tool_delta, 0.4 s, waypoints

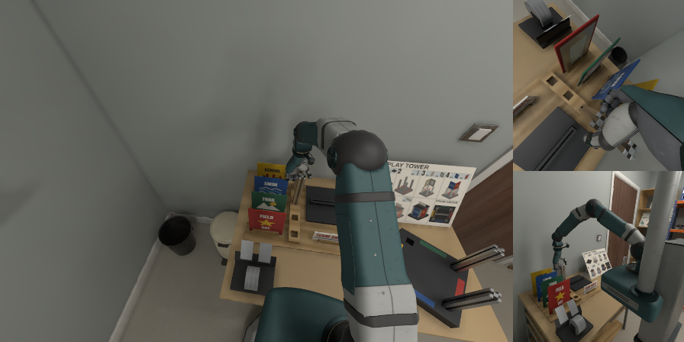R 201 704 552, 60 80 -9, -79 60 11, 31, tips 15 22 124, 22 66 95, 5 70 99. Base. Head 18 50. Camera 937, 0 77 64, 100 0 0

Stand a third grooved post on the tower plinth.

R500505510500500500501t500500500i500500500m500500500 B500500500
